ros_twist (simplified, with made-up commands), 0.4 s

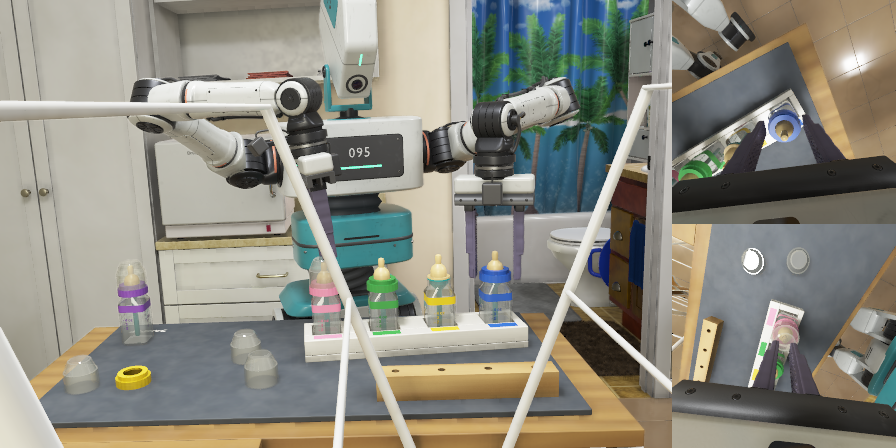R 458 -145 1047, 1 12 -99, -100 1 -1, 18. L 507 140 992, 0 0 -100, 53 85 0, 63. Base. Camera 1483 -352 1285, -96 21 -18, 22 97 -5

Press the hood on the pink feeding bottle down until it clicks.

right_twist: {linear: {x: 0.001, y: 0.002, z: 0.000}, angular: {x: 0.00, y: 0.00, z: 0.00}}
right_gripper: {position: 0.018}
left_twist: {linear: {x: 0.000, y: 0.000, z: 0.000}, angular: {x: 0.00, y: -0.01, z: 2.24}}
left_gripper: {position: 0.063}
cmd_vel: {linear: {x: 0.000, y: 0.000}, angular: {z: 0.000}}
